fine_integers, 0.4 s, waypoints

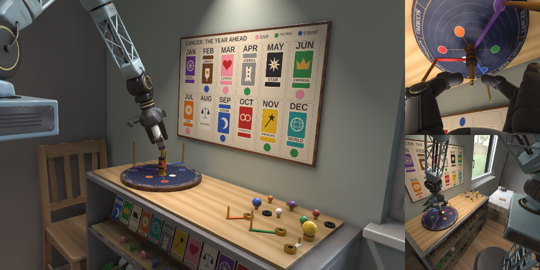R 737 98 1030, 28 -20 -94, 67 75 4, 36, tips 0 -31 158, 30 118 163, 0 28 160, -30 119 162. Camera -181 -782 1301, 80 58 -16, 59 -80 5
73746,9811,103024,10070,26124,-1296,3552,0,-3076,15779,3034,11834,16260,0,2806,16044,-3034,11898,16210

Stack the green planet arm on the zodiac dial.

72589,4416,107183,11260,26047,-1424,3593,0,-3058,15791,3034,12501,15723,0,2828,16036,-3034,12087,15991
